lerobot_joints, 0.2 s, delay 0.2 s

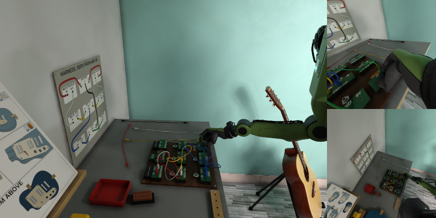R joints -9 0 93 -25 58, 505 -129 836, 52 52 -68, 73 -68 4, 0, tips 19 35 106, 19 54 108, 7 45 63, -10 43 56. Torso joints 809. Base. Camera 273 776 1412, 41 -83 -38, -90 -44 -2
{"j1.pos": -9.5, "j2.pos": -0.5, "j3.pos": 93.4, "j4.pos": -25.1, "j5.pos": 58.5, "grip.pos": 0, "thumb_x.pos": 19.1, "thumb_y.pos": 34.7, "thumb_z.pos": 106.4, "index_x.pos": 19.3, "index_y.pos": 54.0, "index_z.pos": 108.1, "middle_x.pos": 6.6, "middle_y.pos": 44.7, "middle_z.pos": 63.1, "ring_x.pos": -10.1, "ring_y.pos": 42.8, "ring_z.pos": 55.9, "t1.pos": 809.3, "forward.pos": 0.0, "left.pos": 0.0, "turn_left.pos": 0.0}

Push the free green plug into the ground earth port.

{"j1.pos": -10.3, "j2.pos": -0.3, "j3.pos": 94.5, "j4.pos": -25.3, "j5.pos": 58.6, "grip.pos": 3, "thumb_x.pos": 19.0, "thumb_y.pos": 32.4, "thumb_z.pos": 106.4, "index_x.pos": 19.4, "index_y.pos": 56.4, "index_z.pos": 108.3, "middle_x.pos": 6.6, "middle_y.pos": 44.8, "middle_z.pos": 63.0, "ring_x.pos": -10.2, "ring_y.pos": 42.8, "ring_z.pos": 55.8, "t1.pos": 809.2, "forward.pos": 0.0, "left.pos": 0.0, "turn_left.pos": 0.0}
